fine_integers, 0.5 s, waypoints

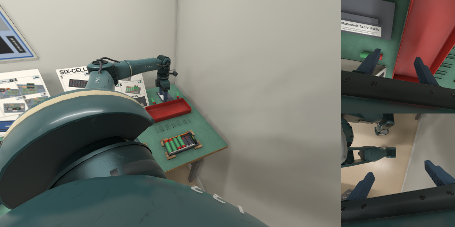R 242 -137 233, -2 18 -98, 99 17 1, 110. L 409 586 82, -6 1 -100, -27 -96 0, 74. Base. Head 53 42. Camera 80 67 490, 44 59 -67, 80 -60 0
24180,-13653,23275,-19331,-22984,-1856,11000,40875,58573,8165,-31087,4221,911,7407,0,0,0,9259,7376

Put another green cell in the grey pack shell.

24169,-13662,23251,-19332,-22981,-1836,11000,39407,66390,6098,-30787,2611,4136,7407,-24,-6,1,9240,7376
